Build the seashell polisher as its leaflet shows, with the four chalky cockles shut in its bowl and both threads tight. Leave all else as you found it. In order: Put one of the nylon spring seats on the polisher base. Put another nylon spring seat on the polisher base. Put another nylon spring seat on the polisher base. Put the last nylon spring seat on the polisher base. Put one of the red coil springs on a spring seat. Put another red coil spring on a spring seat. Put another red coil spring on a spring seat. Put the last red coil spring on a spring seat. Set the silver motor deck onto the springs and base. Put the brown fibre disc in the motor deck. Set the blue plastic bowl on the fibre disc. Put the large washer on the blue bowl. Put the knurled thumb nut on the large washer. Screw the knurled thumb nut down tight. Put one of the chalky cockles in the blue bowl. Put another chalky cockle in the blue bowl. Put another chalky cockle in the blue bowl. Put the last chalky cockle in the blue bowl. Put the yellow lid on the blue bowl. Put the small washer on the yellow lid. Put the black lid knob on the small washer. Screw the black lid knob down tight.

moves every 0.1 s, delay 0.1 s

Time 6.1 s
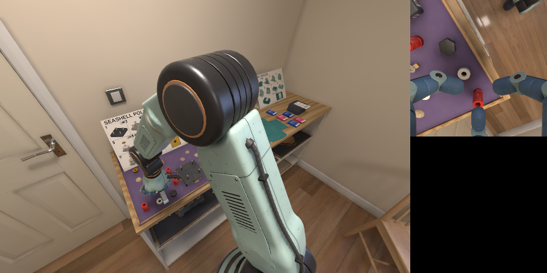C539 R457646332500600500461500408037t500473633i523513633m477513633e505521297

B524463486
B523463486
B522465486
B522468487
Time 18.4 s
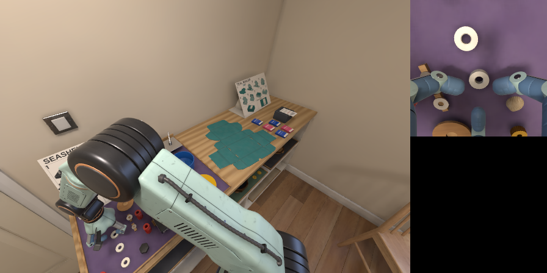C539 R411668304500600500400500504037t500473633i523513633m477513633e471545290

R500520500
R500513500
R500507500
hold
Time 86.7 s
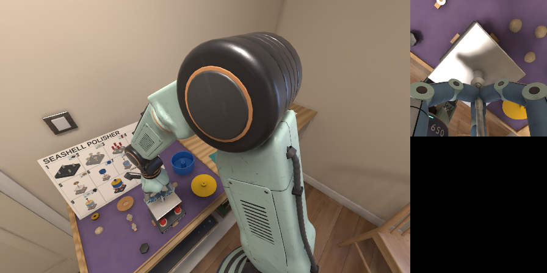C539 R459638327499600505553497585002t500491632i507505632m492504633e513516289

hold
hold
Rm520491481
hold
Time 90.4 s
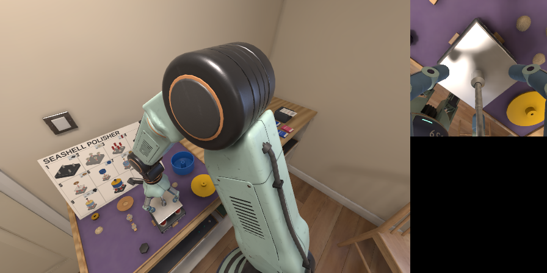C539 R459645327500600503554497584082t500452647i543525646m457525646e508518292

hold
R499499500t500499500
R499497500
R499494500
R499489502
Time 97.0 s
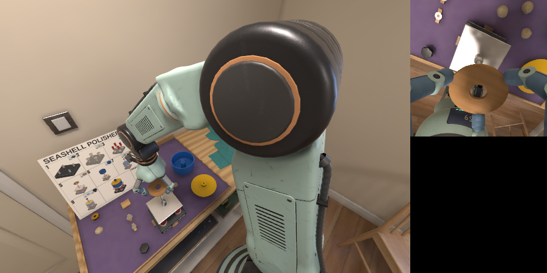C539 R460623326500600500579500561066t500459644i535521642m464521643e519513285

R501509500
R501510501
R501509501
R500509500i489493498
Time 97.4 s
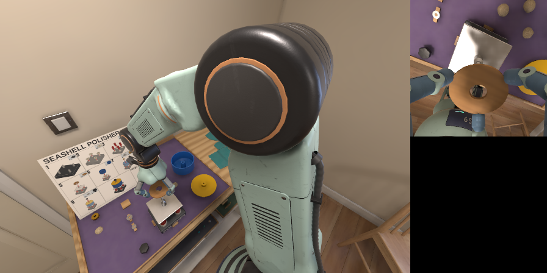C539 R460626327501600500579499561066t500459644i535521642m464521643e518514286

R500510500
R500512500
R500515500
R501518500
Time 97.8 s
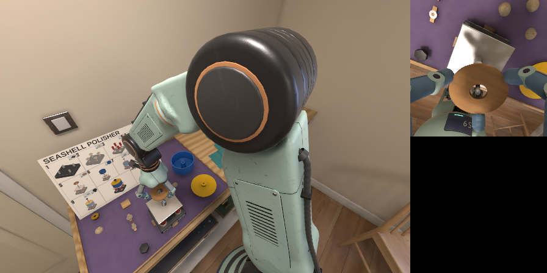C539 R460630327501600500579499561066t500459644i536520643m464521643e516515288

R500522500
R500524500
R500525499
R500523500
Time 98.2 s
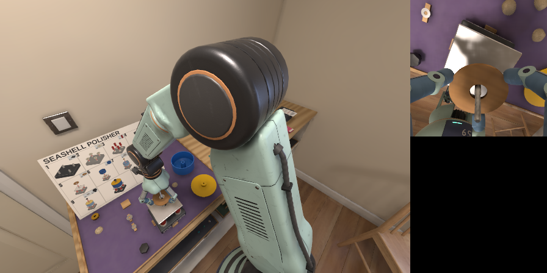C539 R460640327501600500579499561066t500459644i536520643m464521643e511517291

R500521500
R501517500
R501514500
R500509500
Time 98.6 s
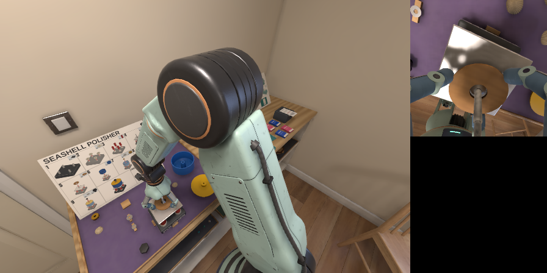C539 R460649327500600500579500561066t500458644i536520643m465521643e506520295

R500506500
hold
R501501500
hold
R500500500
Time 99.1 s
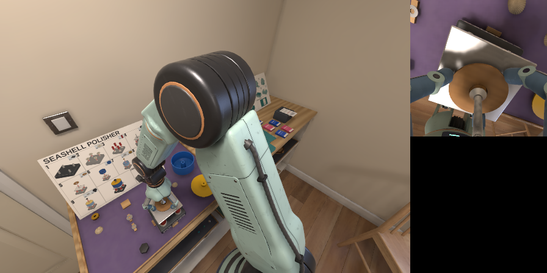C539 R460652327500600500579500561066t500458644i536520643m465520643e504521296

Rt500508498i491496498m507495498
Rt500503500i497498500m503498500
Rt500499501i501500501m499501501
Rt500497502i503501503m497502503
Rt500495502i504503503m496502503
R500499500t500483501i514509502m486508502
Rt500474501i522514501m477513501
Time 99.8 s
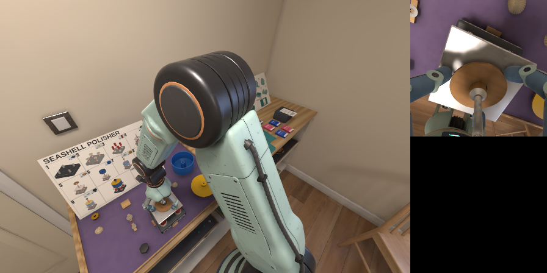C539 R460652327501600500579499561072t500456646i539521645m462522645e504521296

R500500500t500470500i523514501m477513501
Rt500482500i519511499m480511499
Rt500491500i511506499
Rt500496499
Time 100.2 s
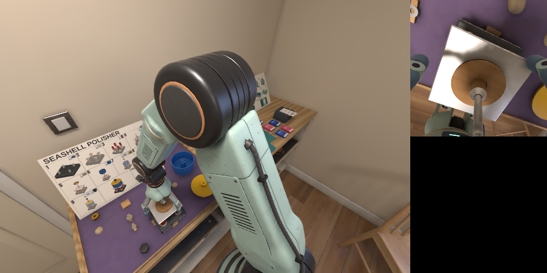C539 R460652327500600500579499561132t500424647i564537647m437536647e504521296

hold
Rm499501500
Rt500500501
Rt500501500
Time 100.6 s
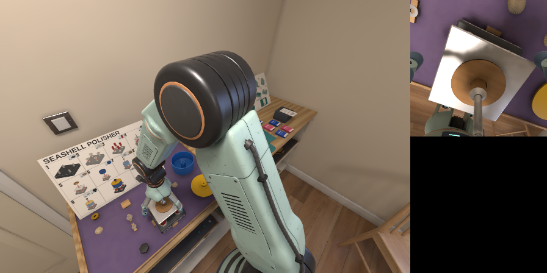C539 R460652327500600500579499561142t500420646i569540646m432539646e504521296

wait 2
R500499500
R500498500
R500494500
R500490500
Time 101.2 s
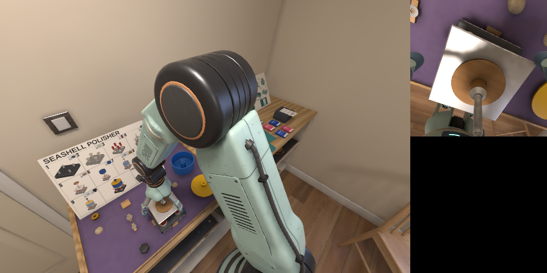C539 R460651327500600500579499561142t500421646i569540646m431540646e504521296

R500486501
R501484503
R502486511
R503489520
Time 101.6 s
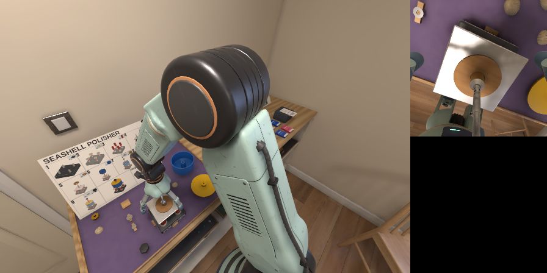C539 R460646327500600500579500561142t500421646i569540646m431540646e508519294

R505492532
R507496540
R508499543
R508501545
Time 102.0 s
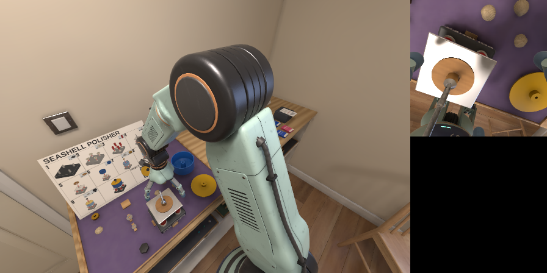C539 R462642340500600500579500561142t500421646i569540646m431540646e509520298

R507503546
R507504546
R508505545501500501500
R508506545
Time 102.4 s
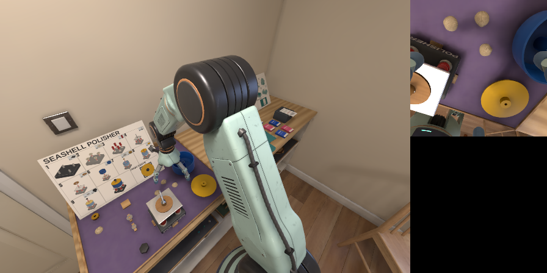C539 R465643360501600500579500561142t500421646i569540646m431540646e507526309

R508507544
R508508543
R507508540
R505509534
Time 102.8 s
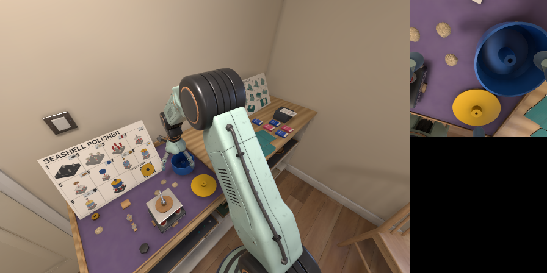C539 R468646380500600500579500561142t500421646i569540646m431540646e506534320

R504509524
R503507516
R501503507
hold
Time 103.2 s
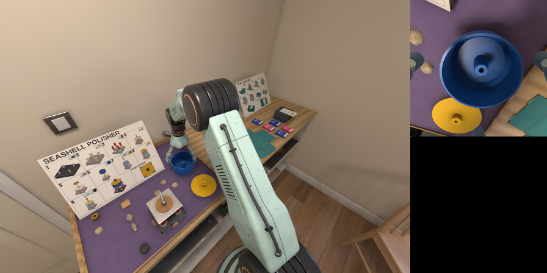C539 R469649391500600500579500561142t500421646i569540646m431540646e506541328

hold
R500500500
R500502500
R500512500
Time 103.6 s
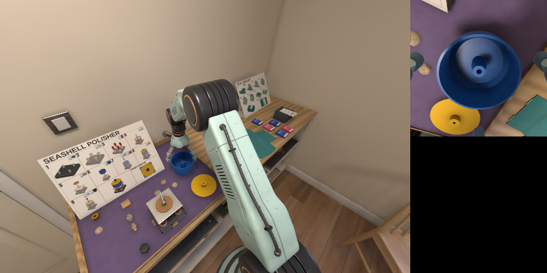C539 R469649392500600500579500561142t500421646i569540646m431540646e506541328

R500522500499500500500
R500525500
R500521500
R500513499
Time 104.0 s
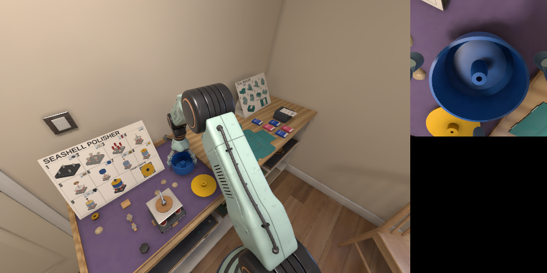C539 R469657392500600499579500561142t500421646i569540646m431540646e504545331

hold
hold
hold
Rt500513500i489494500m511494500
hold
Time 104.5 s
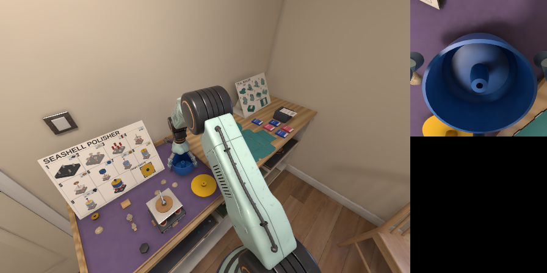C539 R469660392500600500579500561142t500421646i569540646m431540646e504546332

Ri490494500m510494500
Rt500502500i499500500m500499500
Rt500501502i491495502m509494502
Rt500509503i481489503m519489503
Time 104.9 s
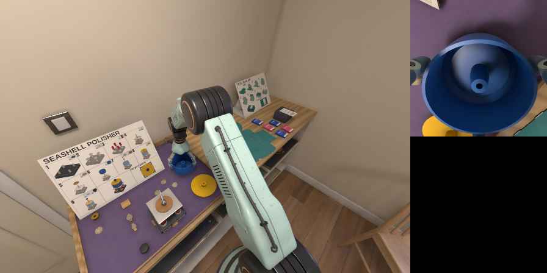C539 R469660392500600500579500561125t500430646i562536646m438536646e504546332

Rt500515503i475485502m526486502
Ri476487502m524487502
R500497500
R500491500
R499478499t500516502
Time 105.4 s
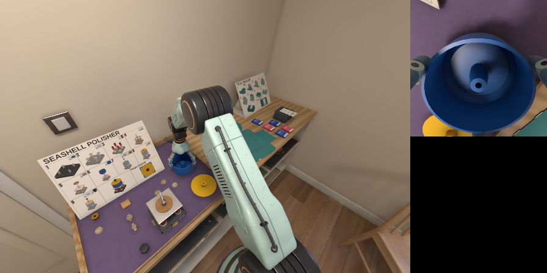C539 R469660392500600499579501561122t500430647i560534647m440534647e504546331

R499462497
R498449488
R495445474i480488501m522485501
R493447461
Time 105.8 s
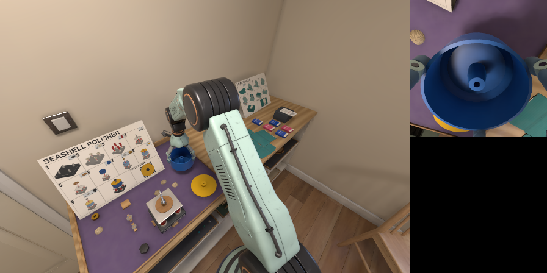C539 R469648390500600500579500561121t500429647i558533648m441536647e506538325

R492452452i481488501m521483502
R491457446
R490463444500500499500m521482501
R489467442
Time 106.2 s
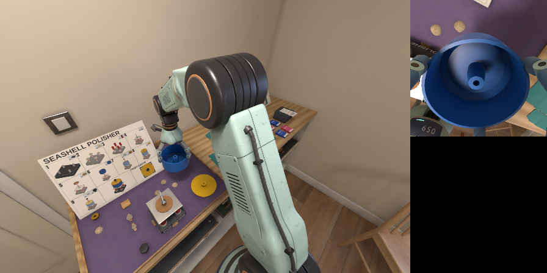C539 R466624369499600500579500561121t500429647i557533648m441536647e512523307

R489471438i482488501m521481501
R489476437
R489482438
R491491448
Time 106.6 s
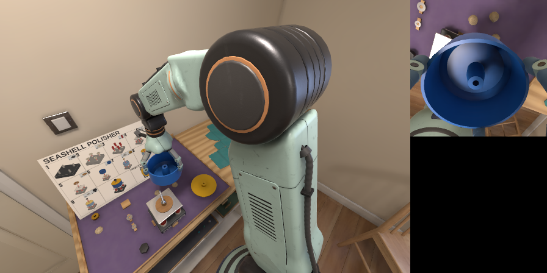C539 R462611343500600501579499561121t500428647i557532648m440535647e520514288

R494502465t500517502i483488501m520481501
R496507482
hold
hold
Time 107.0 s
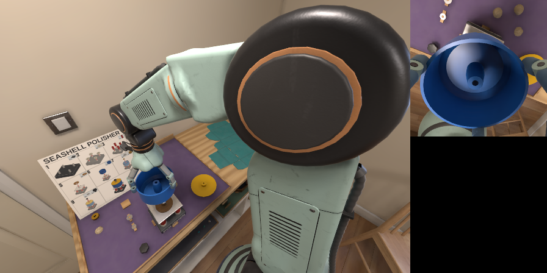C539 R460610327500600501579499561121t500428647i557532648m440534647e524511282

R500500500i485488500m521481501
hold
hold
R501501502498500499500
R502502503497500498500
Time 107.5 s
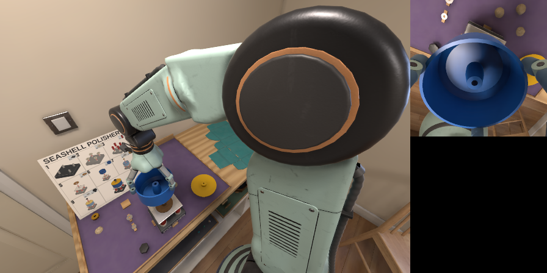C539 R460610326500600500579500561121t500427647i556531648m439533647e524511281

R502502504498500498500t499518503i487488501m520481501
R502501503499500499500
R501501501
R500503500
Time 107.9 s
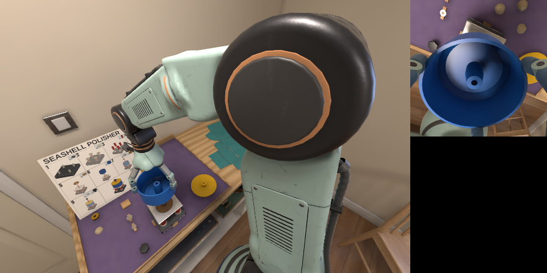C539 R460611327503600497579500561121t500426647i556531648m439532647e522512283

R500507500
R500511500t499519503i488490501m519481501
R500514500t499519503
R500517500t499519503
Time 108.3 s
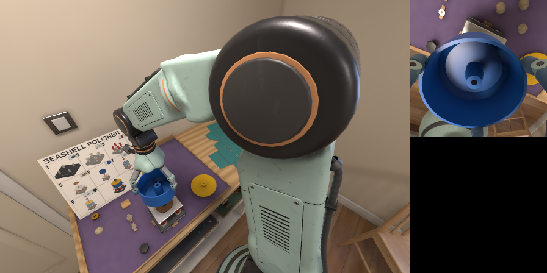C539 R461615328503600497579500561122t500426647i557530648m440532647e521513284

R500521500t499519503i489490501
R500524500t499519503m519481501
R501526499t499519503
R501526499t498519503i489490501
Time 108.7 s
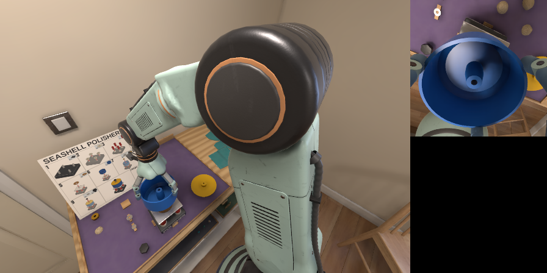C539 R460624328503600497579500561122t500426647i557530648m440532647e517514287

R500524500t498519503
R500521499t498519503i489490501
R500517499t498520503
R500512499t498520503i489490501
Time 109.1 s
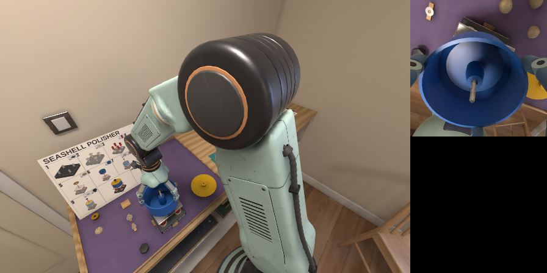C539 R460634328503600497579499561122t500426647i558530648m440532647e513516290

R500508499t498519503
Rt498519503
R500503499t498520503i490491501
Rt498520503
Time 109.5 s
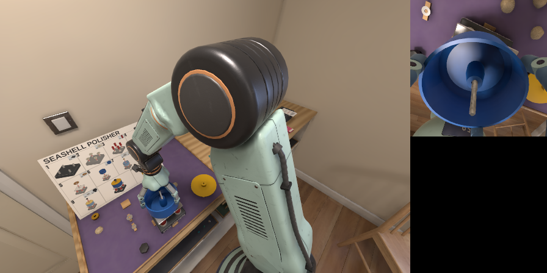C539 R460638328503600498579499561122t500426647i558529648m440532647e511517292

Rt498520503
Rt498520503
R500500500500500500500t498520503
Rt498520503
Rt498520503
Rt498520503
